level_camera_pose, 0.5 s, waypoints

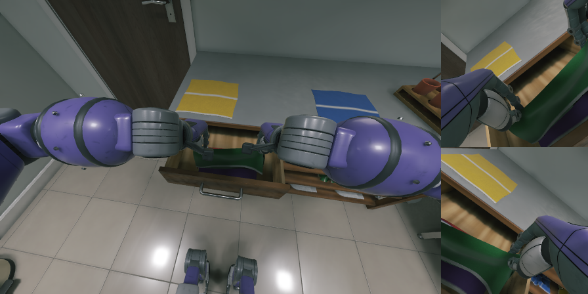R 125 374 238, 0 100 1, 12 -1 99, 0, tips 17 48 121, 23 61 126, 3 56 124, -13 53 122. L -60 374 247, 0 100 1, -23 1 -97, 0, tips 17 -49 121, 25 -58 126, 4 -55 123, -13 -53 122. Base. Head 8 56. Camera 1225, 0 83 56, 100 0 0
R531594310500600501512499599000t500500500i500500500m500500500r500500500 L485594312500600501477501403000t500500500i500500500m500500500r500500500 B500500500 E500500

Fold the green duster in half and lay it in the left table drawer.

R531605306500600501512499599000t503522488i497478491m501494497 L485605309t501479489i495519491m500504498 E500499
